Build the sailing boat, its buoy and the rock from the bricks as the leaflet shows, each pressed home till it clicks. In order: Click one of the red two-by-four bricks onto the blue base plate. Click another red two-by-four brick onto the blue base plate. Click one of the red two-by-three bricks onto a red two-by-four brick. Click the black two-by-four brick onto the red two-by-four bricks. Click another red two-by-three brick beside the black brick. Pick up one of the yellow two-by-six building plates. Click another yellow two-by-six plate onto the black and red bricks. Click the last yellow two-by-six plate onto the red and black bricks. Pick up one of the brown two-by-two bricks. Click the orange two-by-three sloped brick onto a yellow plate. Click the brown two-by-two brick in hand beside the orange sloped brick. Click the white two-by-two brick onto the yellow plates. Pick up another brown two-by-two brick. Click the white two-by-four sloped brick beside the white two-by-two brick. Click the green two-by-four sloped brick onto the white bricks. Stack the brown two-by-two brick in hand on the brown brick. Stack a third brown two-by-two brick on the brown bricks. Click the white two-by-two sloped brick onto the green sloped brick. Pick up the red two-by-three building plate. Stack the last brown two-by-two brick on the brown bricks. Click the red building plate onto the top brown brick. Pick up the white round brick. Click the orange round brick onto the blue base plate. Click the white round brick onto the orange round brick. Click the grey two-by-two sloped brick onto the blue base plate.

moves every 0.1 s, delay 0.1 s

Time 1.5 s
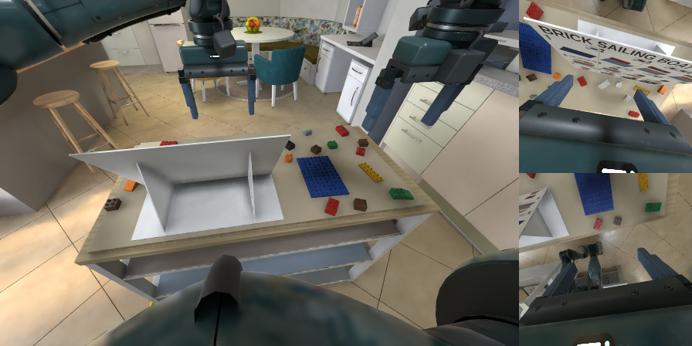C545 R563547325501600500599499515110e614496270 L480551344500600501401500484110e425513295 E491545

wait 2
R501500500500501501500
R503499499500503501500
R506499499500505502500
R507499499501507504500e507505492
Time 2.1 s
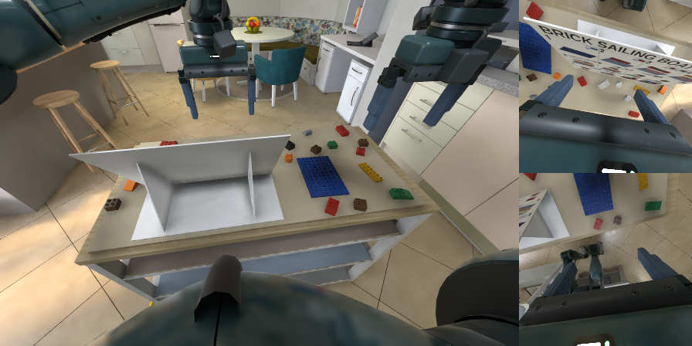C545 R564547325499600500599501512110e614497269 L480551344500600501401500484110e425513295 E491545

R509499499501509505500e508506489
R509499498500511506500e510508488
R510499497500513507500e511511488
R511500497499514508500e513513487
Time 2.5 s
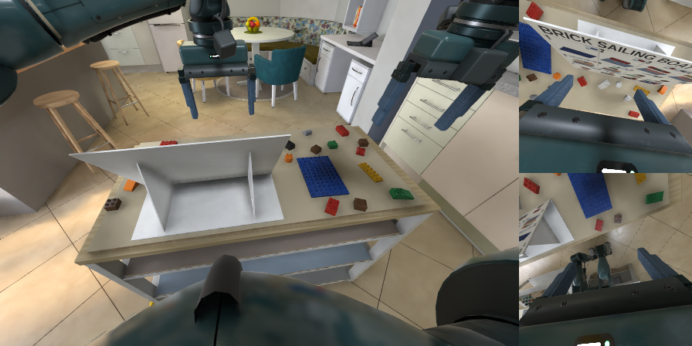C545 R569547324490599502599510494110e620501263 L480551344500600501401500484110e426513295 E491545

R510501496499515510500e513516487
R509502497499515511500e514519486
R508503497498516512500e513522487
R505504497496516513500e513525489
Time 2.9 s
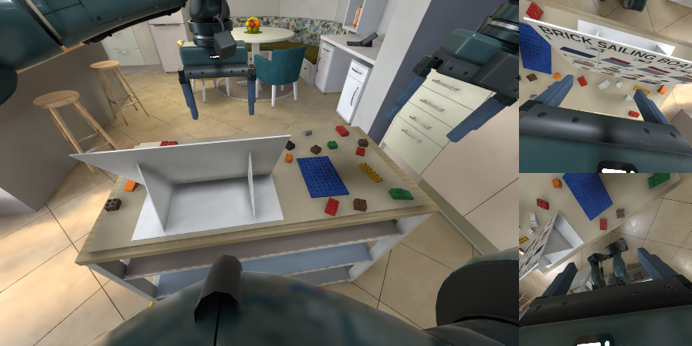C545 R572548322476597504594524475110e624507259 L480551344500600501401500484110e425513295 E491545

R502505497495516515500e512528491
R498505498494515516500e511530494
R494505499493514516500e510533497
R489505499492513517500e508535500
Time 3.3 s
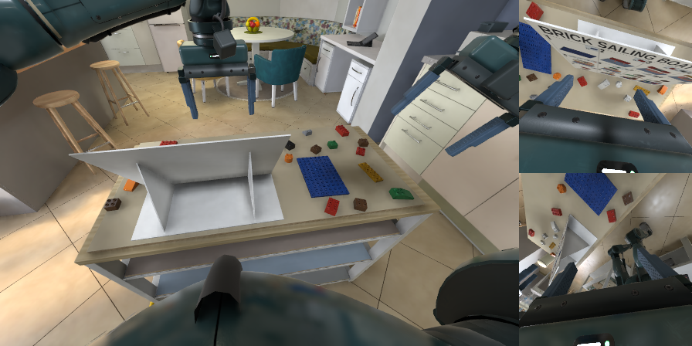C545 R572550321453588504574543448110e631523255 L480551344500600501401500484110e425513295 E491545

R484505500491511517500e505534505
R479504501489508517500e503534511
R473501501488506517500e499536516
R468499501487505515500e496533521 Le500500500
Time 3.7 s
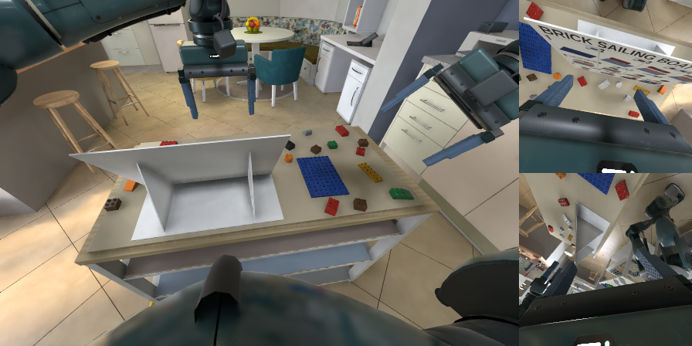C545 R564551322434575500556550434110e632535257 L480551344500600501401500484110e425513295 E491545

R465497500487502513500e493527526
R463496499488499511500e489523530
R467499501490497506500e488517530
R473505503494496499500e488508528
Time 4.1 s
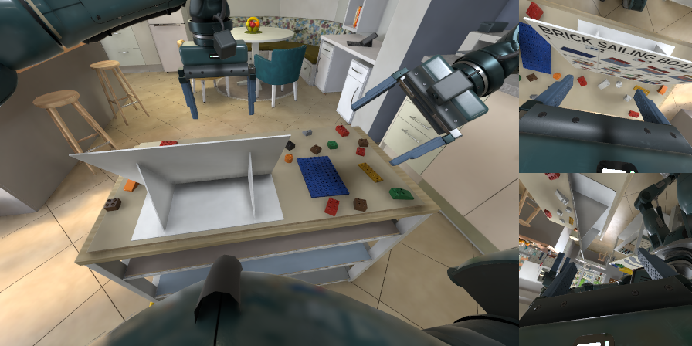C545 R547551322422561487547544423110e627549271 L480551344500600501401500484110e425513295 E491545

R479509505498496494500e488502526
R483511506501496491500e488496524
R485512507502495489500e487492525
R486512508503495488500e488488522
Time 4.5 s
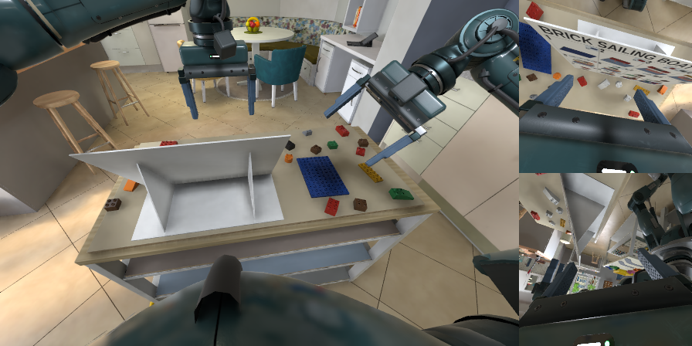C545 R540554324429569482556538426110e623549280 L480551344500600501401500484110e425513295 E491545

R488511508504496487500e488485520
R490509508505496486500e487483520
R493508509505497485500e487481519 Le500501499
R496507510506498484500e487477515
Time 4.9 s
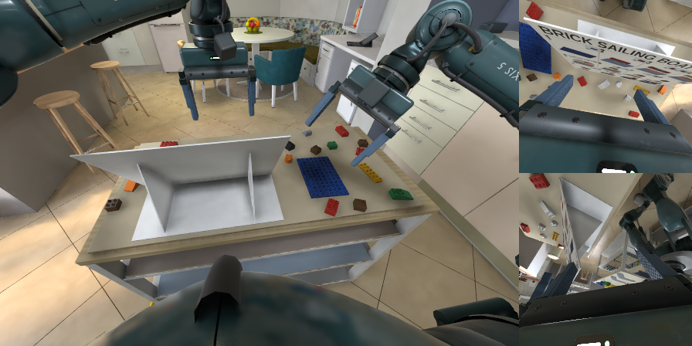C545 R534560328449584483569528433110e616541292 L480551344500600501401500484110e425513295 E491545

R498505510506499484500e488477513
R501503510506500484500e489476510
R503501511507500485500e489475508
R506500511507500485500e489475506
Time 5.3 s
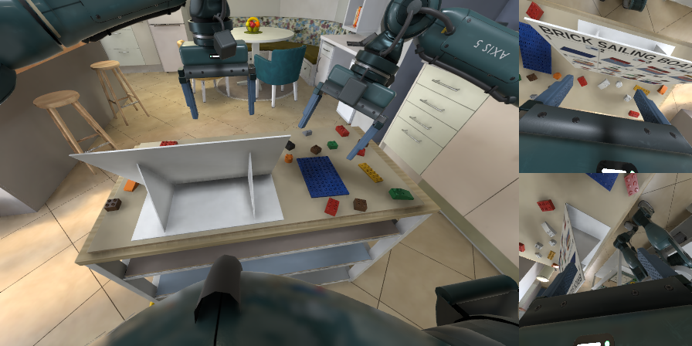C545 R534561332468594490574518435110e612532296 L480551344500600501401500484110e425512295 E491545

R508498512507501485500e490476504
R509496512508502486500e490476502
R510495511507503487500e492478500
R511494510507503488500e492478499
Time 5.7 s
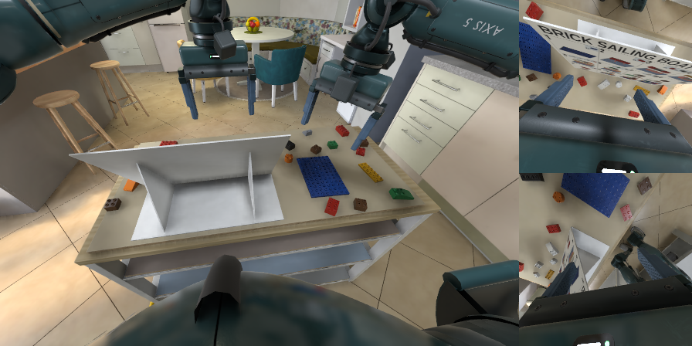C545 R538560337490599501576509435110e607522298 L480551344500600501401500484110e425513295 E491545

R512493510506502489500e493480498
R511492509506502490500e494483497
R510493507505503492500e495485497
R509494506504503493500e496487497
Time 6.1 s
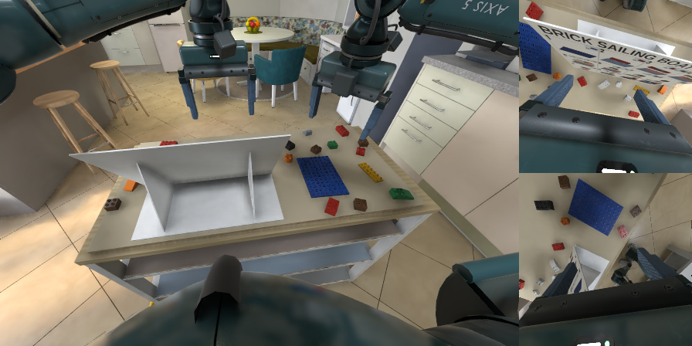C545 R543556341506599511574503433110e604513297 L480551344500600501401500484110e425513295 E491545

R508494505504502494500e496489497
R506496504503501495500e497492498
R504497503502501497500e498495499
R502498501
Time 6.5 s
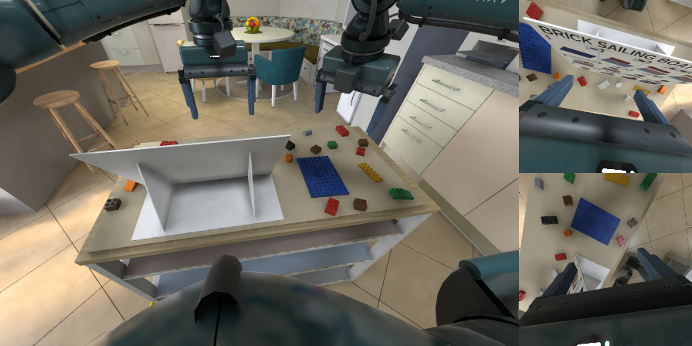C545 R546554343514598515572500431110e603508296 L480551344500600501401500484110e425513295 E491545

R501499500
hold
hold
E502499
E515492
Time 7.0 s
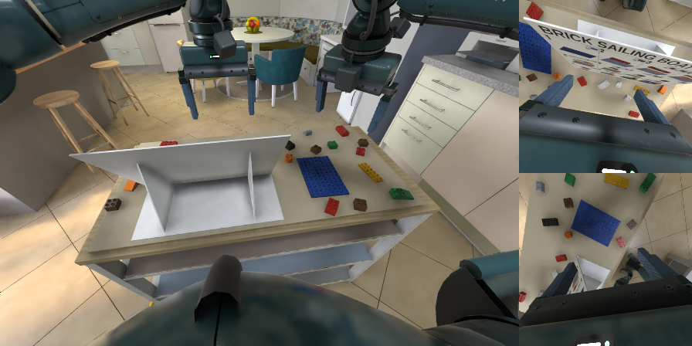C545 R547554343515598516572500431110e602508296 L480551344500600501401500484110e425513295 E491545

E532482
E539479
E529484
hold
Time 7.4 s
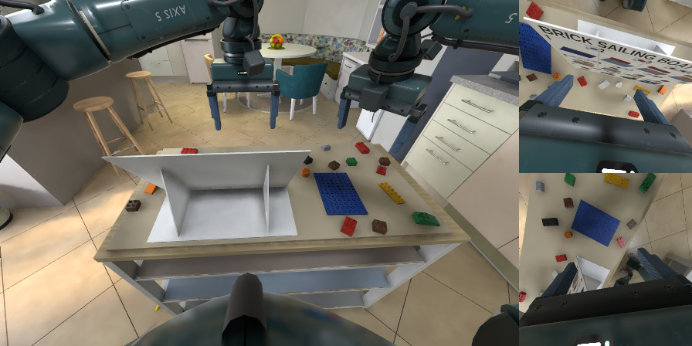C541 R560555336516598514563500422110e610509282 L494552345500600501400500496110e434514303 E498541

hold
hold
hold
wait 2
L497501504500493500460
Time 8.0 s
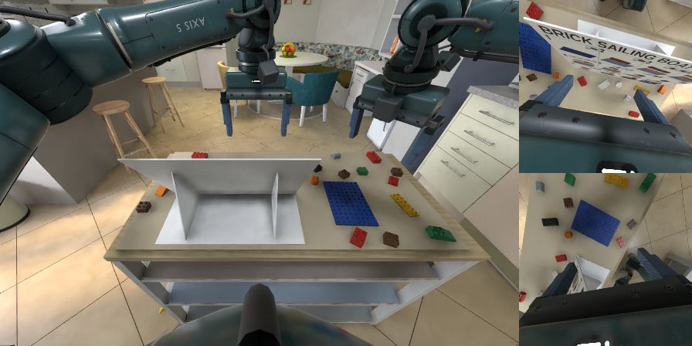C540 R564556334517598513561500420110e612510278 L498553345500600501400500500110e437514305 E500540

L493502508500486500460
L491503510500479500460
L491503511500474500460
L492502510500472500460
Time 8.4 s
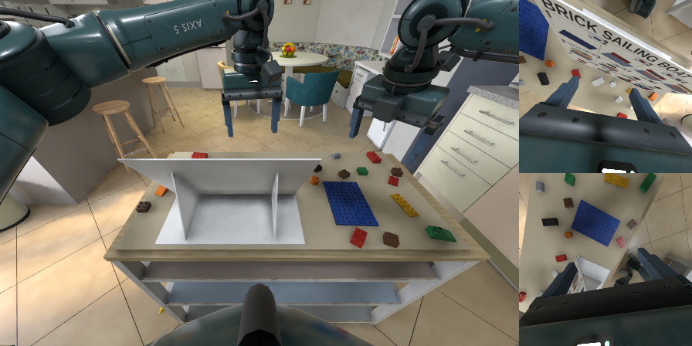C540 R564556334517598513561500420110e612510278 L494554349500600500405500470082e436515305 E500540

L493502509500472500463
L494502508500471500500
L494502507500471500500
L494502507500471500500
